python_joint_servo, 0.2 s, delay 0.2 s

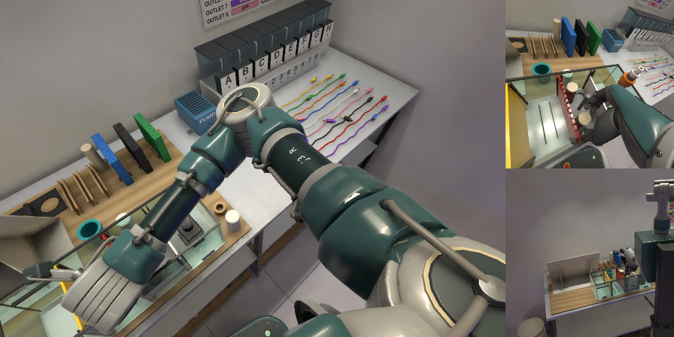R joints 77 6 -108 121 44 -102 156, 355 114 153, 2 27 -96, 84 -52 -13, 35, tips 14 19 124, 24 69 126, 6 69 125, -10 43 56, -22 42 51. Torso joints 772. Base. Head -28 54. Camera 118 -36 704, 51 -27 -81, -47 -88 0
arm.servo_j([1.336, 0.099, -1.881, 2.113, 0.761, -1.778, 2.720])
arm.gripper.move(0.035)
arm.move_thumb(0.014, 0.019, 0.124)
arm.move_index(0.024, 0.069, 0.126)
arm.move_middle(0.006, 0.069, 0.125)
arm.move_ring(-0.010, 0.043, 0.056)
arm.move_little(-0.022, 0.042, 0.051)
torso.move(0.772)
base.move(0.000, 0.000, 0.000)
head.move(-0.490, 0.949)

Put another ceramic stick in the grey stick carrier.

arm.servo_j([1.424, 0.103, -1.771, 2.175, 0.895, -1.843, 2.710])
arm.gripper.move(0.034)
arm.move_thumb(0.015, 0.022, 0.124)
arm.move_index(0.024, 0.070, 0.126)
arm.move_middle(0.006, 0.071, 0.125)
arm.move_ring(-0.010, 0.042, 0.059)
arm.move_little(-0.022, 0.041, 0.054)
